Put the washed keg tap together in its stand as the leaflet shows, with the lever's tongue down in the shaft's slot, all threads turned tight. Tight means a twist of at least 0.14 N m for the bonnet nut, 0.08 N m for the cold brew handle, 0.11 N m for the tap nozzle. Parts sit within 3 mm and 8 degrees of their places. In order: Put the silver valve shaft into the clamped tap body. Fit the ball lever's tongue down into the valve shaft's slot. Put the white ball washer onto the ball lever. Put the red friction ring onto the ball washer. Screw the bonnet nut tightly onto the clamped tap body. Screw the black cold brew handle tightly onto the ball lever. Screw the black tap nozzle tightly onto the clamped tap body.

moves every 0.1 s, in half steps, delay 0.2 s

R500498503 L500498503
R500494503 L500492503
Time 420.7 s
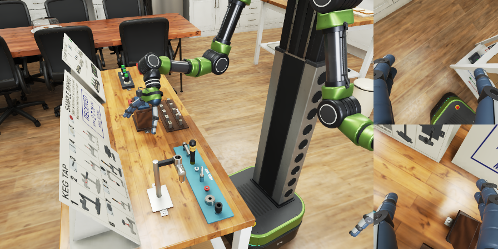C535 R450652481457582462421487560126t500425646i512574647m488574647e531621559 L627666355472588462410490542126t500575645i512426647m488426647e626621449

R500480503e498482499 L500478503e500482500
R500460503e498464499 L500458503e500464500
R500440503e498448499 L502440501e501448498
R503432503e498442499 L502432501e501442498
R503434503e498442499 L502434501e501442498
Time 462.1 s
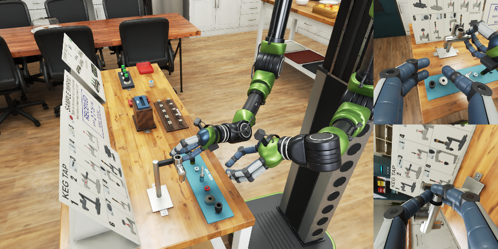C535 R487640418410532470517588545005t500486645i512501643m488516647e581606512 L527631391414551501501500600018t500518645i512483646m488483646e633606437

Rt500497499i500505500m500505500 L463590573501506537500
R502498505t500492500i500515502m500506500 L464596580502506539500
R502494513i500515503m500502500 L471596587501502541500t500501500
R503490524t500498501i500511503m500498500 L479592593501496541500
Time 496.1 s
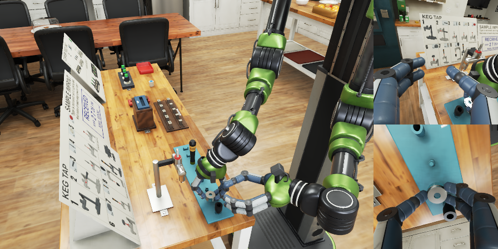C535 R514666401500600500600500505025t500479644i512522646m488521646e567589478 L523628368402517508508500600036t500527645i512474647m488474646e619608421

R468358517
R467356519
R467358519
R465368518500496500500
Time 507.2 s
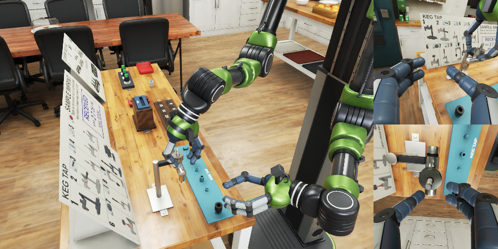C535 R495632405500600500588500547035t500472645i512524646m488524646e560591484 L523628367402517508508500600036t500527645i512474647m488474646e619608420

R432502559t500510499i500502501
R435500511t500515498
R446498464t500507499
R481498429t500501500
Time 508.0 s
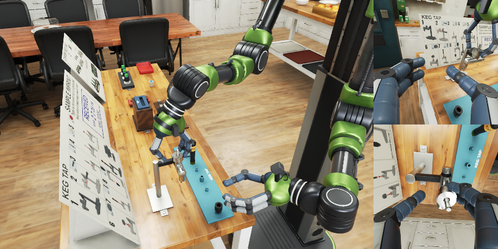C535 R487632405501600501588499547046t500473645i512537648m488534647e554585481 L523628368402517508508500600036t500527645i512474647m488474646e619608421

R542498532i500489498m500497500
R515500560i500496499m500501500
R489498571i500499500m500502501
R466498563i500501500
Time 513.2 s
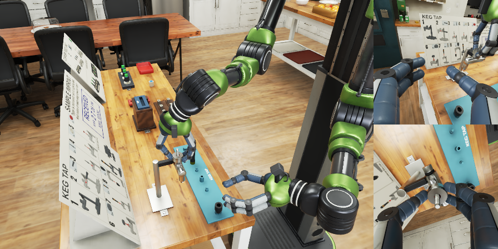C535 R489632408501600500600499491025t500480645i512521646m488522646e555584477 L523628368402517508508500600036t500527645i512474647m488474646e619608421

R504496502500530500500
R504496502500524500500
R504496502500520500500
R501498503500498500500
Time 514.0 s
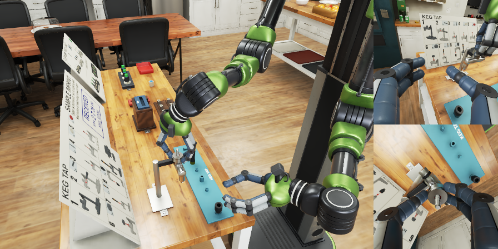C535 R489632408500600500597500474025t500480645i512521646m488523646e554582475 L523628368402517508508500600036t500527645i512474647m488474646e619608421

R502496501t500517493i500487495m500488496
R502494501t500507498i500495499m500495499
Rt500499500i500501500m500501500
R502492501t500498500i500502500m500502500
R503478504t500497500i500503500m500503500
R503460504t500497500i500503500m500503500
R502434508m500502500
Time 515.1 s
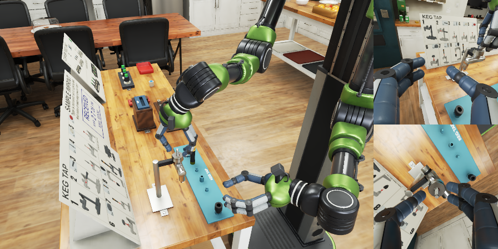C535 R489622409500600500597500475033t500476645i512525647m488525646e555582476 L523628368402517508508500600036t500527645i512474647m488474646e619608421

R545516619
R548530626500498500500t500499500
R547540620500494500500
R541552606500486500500
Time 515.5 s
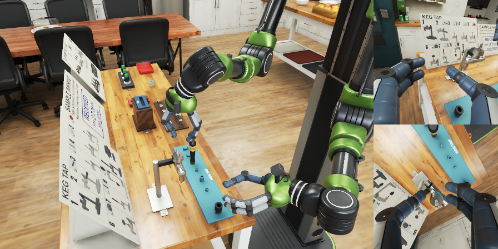C535 R495621423500600500597500475032t500475646i512524647m488524646e561593488 L523628368402517508508500600036t500527645i512474647m488474646e619608421

R532564588502476501500
R525576568502466501500
R520582552500460500500
R515576540500462500500
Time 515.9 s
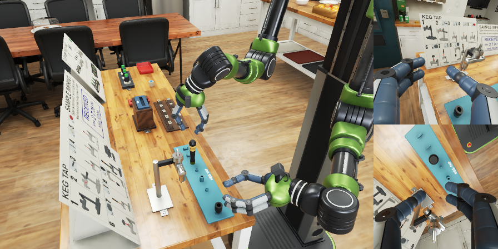C535 R501629439500600499598500483032t500475645i512524647m488524646e570602502 L523628368402517508508500600036t500527645i512474647m488474646e619608420

R512562529500468500500
R508540518500478500500
hold
R502508505
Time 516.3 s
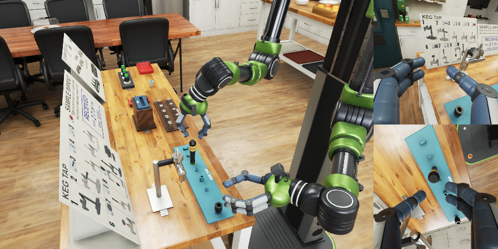C535 R503641444500600500600500502032t500475645i512524647m488524646e575605510 L523628368402517508508500600036t500527645i512474647m488474646e619608420

hold
hold
hold
R494502511
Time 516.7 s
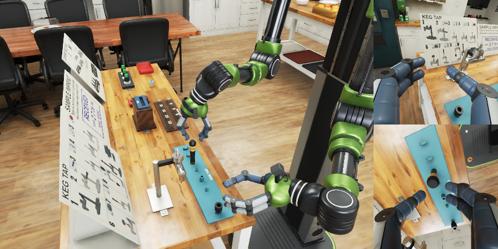C535 R503643445500600500600500506032t500475645i512524647m488524646e575605511 L523628368402517508508500600036t500527645i512474647m488474646e619608420

R491506518
R491522518
R493538512
R499548506
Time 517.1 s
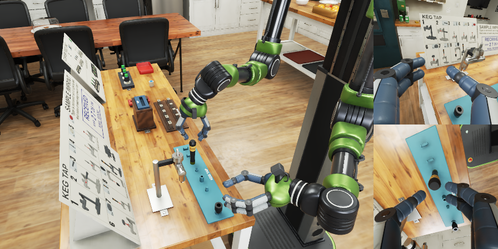C535 R502643446500600500600500505032t500475645i512524647m488524646e575605511 L523628368402517508508500600036t500527645i512474647m488474646e619608420

R500548504t500504500i500496500m500497501
R501536503t500510500i500495500m500490501
R501524503t500505500i500495500
Rt500505500i500495500m500494500
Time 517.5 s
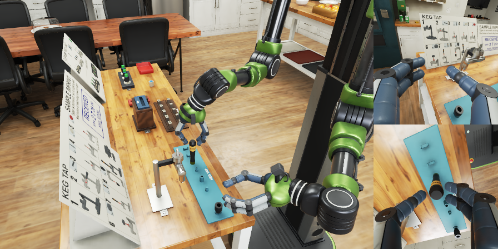C535 R501651447500600500600500506026t500478645i512521647m488521647e576605513 L523628368402517508508500600036t500527645i512474647m488474646e619608420

Rt500499500i500495500m500499499
Rt500503499i500498499m500497499
Rt500508497i500496498m500493498
Rt500512496i500494498m500491498
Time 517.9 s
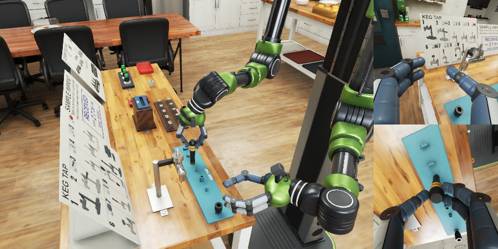C535 R501652447500600500600500505019t500481646i512517647m488516647e576606513 L523628368402517508508500600036t500527645i512474647m488474646e619608420

R502498501m500492497
R502486501i500492497m500492497
R502472501
R500448500
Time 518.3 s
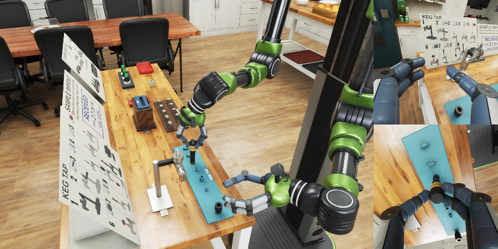C535 R502652447500600500600500505016t500483645i512518647m488515647e576606513 L523628368402517508508500600036t500527645i512474647m488474646e619608420

R500428496500498500500
R498404483500494500500
R496388469500488500500
R493376453500484500500
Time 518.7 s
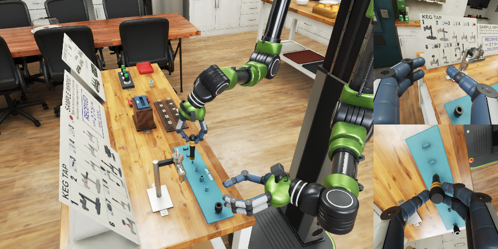C535 R501643446500600500600500506016t500483645i512517646m488515647e575605511 L523628368402517508508500600036t500527645i512474647m488474646e619608420

R492370443500482500500
R492366439500480500500
R490366438500480500500
R488370434500476500500
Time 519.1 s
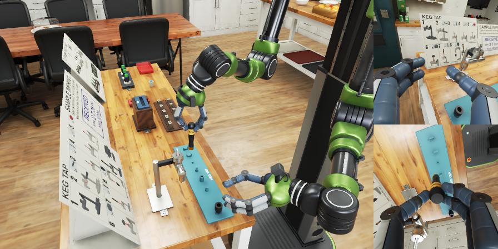C535 R500624438500600500599500515016t500483645i512517646m488515647e568601502 L523628368402517508508500600036t500527645i512474647m488474646e619608420

R486380429500474500500
R479402416500470500500
R471422405500464500500
R464450399500460500500
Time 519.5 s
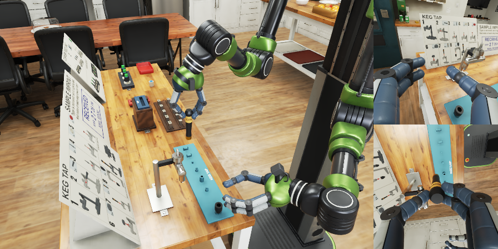C535 R497606427500600500596500528016t500483645i512517646m488515647e560594490 L523628368402517508508500600036t500527645i512474647m488474646e619608420

R461470400498458499500
R469490422498466499500t500511496i500491497m500491497
R482502449497474501500t500512495i500490496m500490496
R493506476
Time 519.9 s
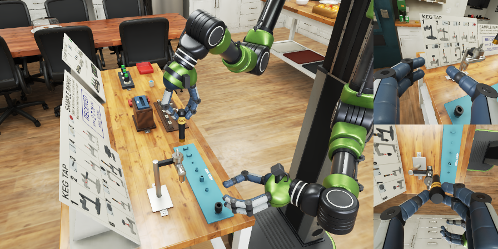C535 R491600412500600501588499547016t500483645i512517646m488515647e553585480 L523628368402517508508500600036t500527645i512474647m488474646e619608421

hold
R500500500m500489496
Rt500512495i500489496
Rt500513495
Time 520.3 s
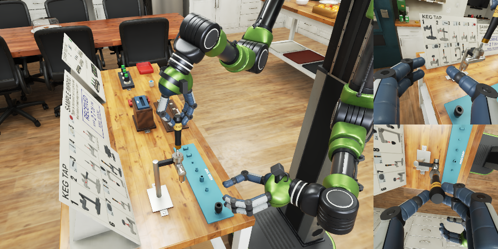C535 R490600408500600500585500553015t500484645i512517646m488514647e552584479 L523628368402517508508500600036t500527645i512474647m488474646e619608421

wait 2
R501498498
R500500496
R500502496
R501506498
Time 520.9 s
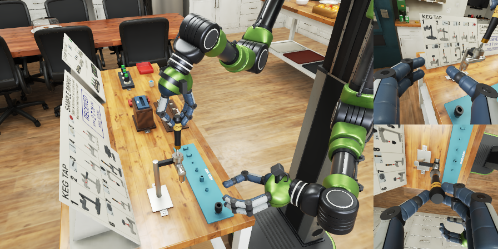C535 R490601408500600500585500553015t500484644i512517646m488514647e552583479 L523628368402517508508500600036t500527645i512474647m488474646e619608421

R502506501
R503508504
R503506504
R503508504
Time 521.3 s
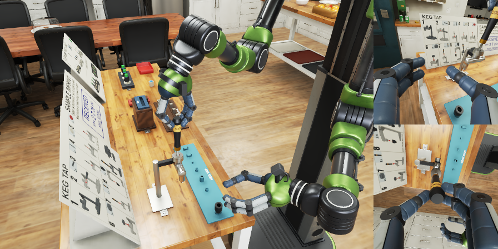C535 R490602407500600500585500553015t500484644i512517646m488514647e552583479 L523628368402517508508500600036t500527645i512474647m488474646e619608421

R501506503
R501508503
R501506503
R503506504
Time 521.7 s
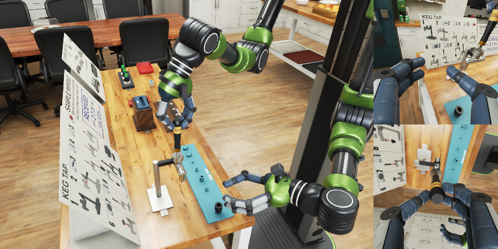C535 R490603407500600500585500553015t500484644i512517646m488514647e553584479 L523628368402517508508500600036t500527645i512474647m488474646e619608421

R503506504
R501498503
R501498503
hold
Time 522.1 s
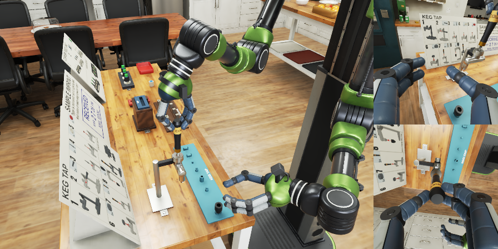C535 R490603407500600500585501553015t500484644i512517646m488514646e553584479 L523628368402517508508500600036t500527645i512474647m488474646e619608421

hold
hold
hold
R503500504504544497500t500508497i500492498m500492497 L492496523500504500500t500495500i500506500m500505500
R501502503505588496500 L478494545500508500500
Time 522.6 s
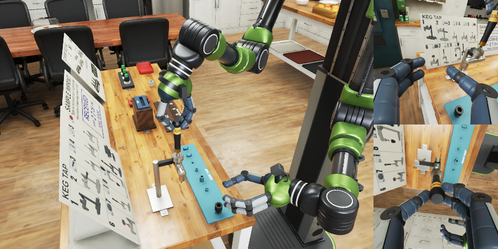C535 R490603407500600500585500553015t500484644i512517646m488514646e553584479 L523628368402517508508500600036t500527645i512474647m488474646e619608421

R499502502505626496500t500509497 L461490577500512500500t500495500i500506500
R498502504503642499500t500511496i500490497m500490497 L446486600500518500500t500499500i500501500m500501500
R497502505502648501500t500512495i500489496m500489496 L437484618500520500500t500496499i500504499m500503499
R499502506501644503500t500510497i500491497m500491497 L432484627500522500500t500498500i500501500m500503500
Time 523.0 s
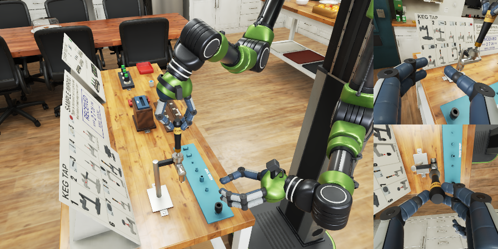C535 R490603407503600501599497513015t500484644i512517646m488514646e552579473 L519627375402517512512500599026t500522645i512480647m488478646e620608422

R500502509502604505500t500503499i500497499m500497499 L432484627499522502500t500498499i500503499m500502500
R502504508501558507500t500499500i500501500m500501500 L431486620499522502500t500496499i500504499m500503500
R502504508502522505500t500498500i500502500m500502500 L431488599t500500501i500499500m500501500
Rt500497500i500504500m500503500 L432490572500512500500t500501501i500498500
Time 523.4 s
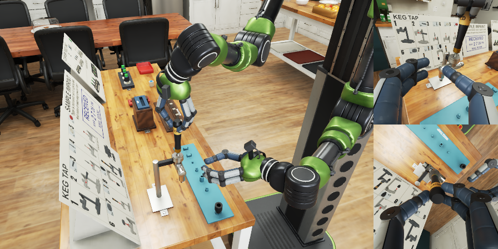C535 R489603407503600499587497451015t500483644i512517646m488514647e550572468 L510625391404518521522500598021t500520645i512481647m488480646e620608423

R504502505t500496500i500504500m500504500 L440494547
Rt500494500i500505500m500508500 L452496531
Rt500495501i500503500 L467498537
L475498546
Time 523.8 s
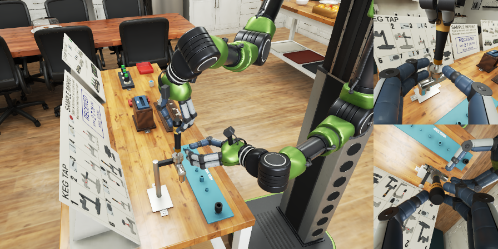C535 R490604408500600500582500443024t500479645i512522646m488518647e550572468 L498624405406517529529500596021t500520645i512481646m488482646e617608421

Rm500502500 L468498551
L456496544
L446498521i500501500
Rt500504499 L439498499i500505500
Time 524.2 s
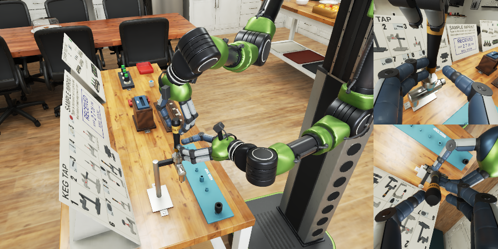C535 R490604408500600500582500443034t500473646i512524646m488524647e550572468 L494624410406518528529500596024t500520645i512478646m488479646e616608421

Rt500505499 L453500473i500507500
L485498447i500503500m500505500
Rt500501500 L523498440i500501500m500501500
Rt500499500 L551496452
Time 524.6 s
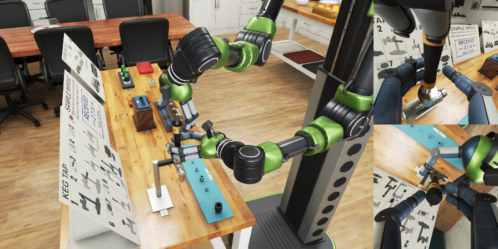C535 R489604408500600500582500443032t500475645i512524646m488524647e550572468 L485624409406518529529500596022t500520645i512481647m488481646e609607417

Rt500499500 L562496481
Rm500497499 L561498510i500499500
Ri500499500 L543500539t500490497
R500498504500496500500t500499500i500501500m500498499 L516500559t500490497
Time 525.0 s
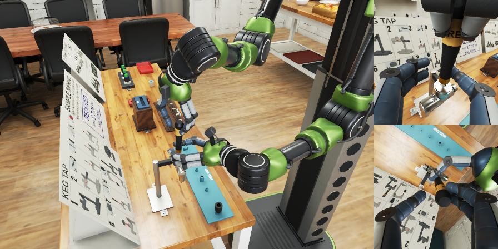C535 R490604408500600500582500443034t500475645i512525646m488526647e550572468 L491624403406517529529500596030t500528648i512482647m488481647e612608418

R499500502500478500500i500501500 L481500565t500497499
R499500502500456500500m500501500 L456498551t500501500
R499500502500430500500 L445498523i500501500
R502498501500412500500 L439498499
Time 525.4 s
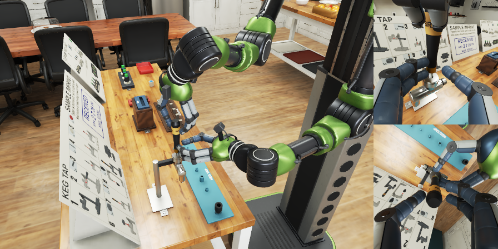C535 R490604408500600500585500447036t500472646i512525646m488524646e551573468 L494624410406518528529500596022t500518645i512479647m488479646e616608421

R500498504500402500500t500503499 L456498472i500507499m500508499
R500498504497398501500t500501500 L487498448i500503499
R504496502497402501500 L524498443i500501500m500501500
R504498500499410502500 L549498451
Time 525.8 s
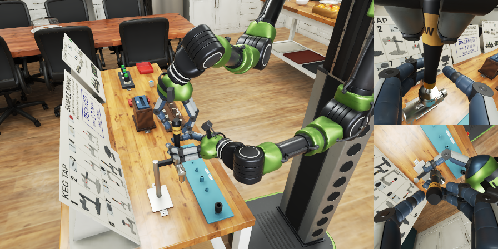C535 R489604408501600501599499489034t500474645i512525646m488525646e553579473 L485624409406518529529500596022t500520645i512481647m488481647e609607417

R504496500499424502500 L560498482i500499500
R502498501499438502500 L558498511
R502498501497460501500 L540498540t500492498
L516498559t500492499
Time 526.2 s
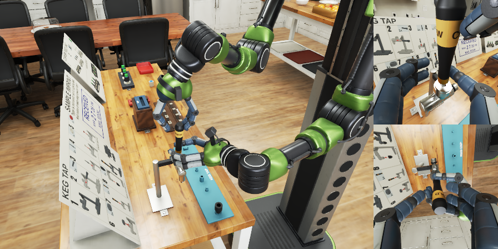C535 R490604408500600501594500535034t500474646i512525646m488525646e553583478 L491624403406517529530500596028t500527647i512481647m488481647e612608418

L482498563t500498500
L458500552
L445498523
R500500504500500500500 L442498498t500501500
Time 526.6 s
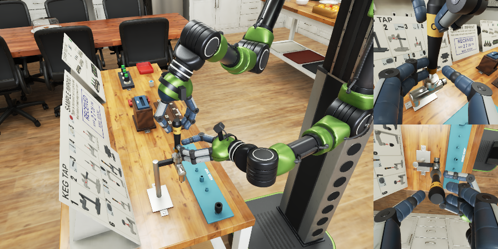C535 R490604407500600500588500547034t500474646i512525646m488525646e553584479 L494624410406518528529500596022t500519645i512479647m488479647e616608421

L461498472i500506499m500508498
L488498446i500502500m500504499
L522498442m500501500
L549498451
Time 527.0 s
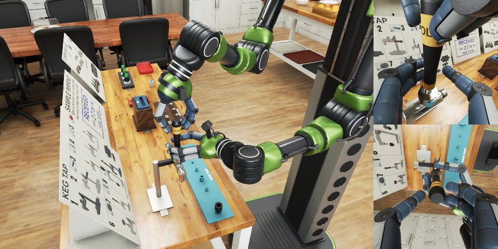C535 R489604408500600500588500547034t500474646i512525646m488525646e553584479 L486624409406518529529500596022t500520645i512481646m488481646e609607417

L560498482
L560500512
L542498541t500492498
L516498559t500493498
